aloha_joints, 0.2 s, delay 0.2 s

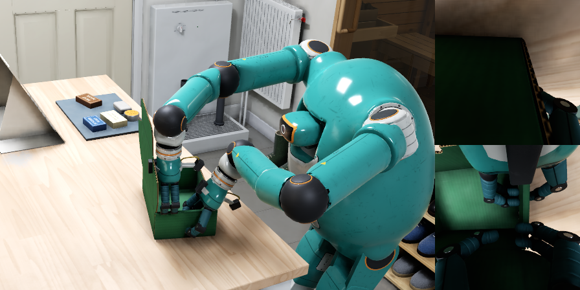R joints 103 4 -72 42 88 -94 -29, 506 105 73, -2 -7 -100, 3 100 -7, 24, tips 0 -22 129, 12 19 130, -12 19 129. L joints 79 54 -79 125 44 -82 1, 462 126 16, 54 2 -84, 2 100 3, 5, tips 0 19 130, 12 -3 129, -12 -2 127. Torso joints 478. Base. Camera 761 1395 900, -25 -86 -44, -97 24 7
[1.378, 0.944, -1.378, 2.177, 0.767, -1.436, 0.024, 0.04, 0.000, 0.019, 0.130, 0.012, -0.003, 0.129, -0.012, -0.002, 0.127, 1.795, 0.073, -1.263, 0.741, 1.539, -1.636, -0.512, 0.19, 0.000, -0.022, 0.129, 0.012, 0.019, 0.130, -0.012, 0.019, 0.129, 0.478, 0.000, 0.000, 0.000]

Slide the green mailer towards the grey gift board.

[1.377, 0.947, -1.379, 2.179, 0.765, -1.432, 0.023, 0.00, 0.000, 0.014, 0.129, 0.012, 0.001, 0.127, -0.012, 0.003, 0.124, 1.790, 0.035, -1.285, 0.681, 1.527, -1.639, -0.530, 0.29, 0.000, -0.022, 0.129, 0.012, 0.031, 0.137, -0.012, 0.032, 0.138, 0.476, 0.000, 0.000, 0.000]
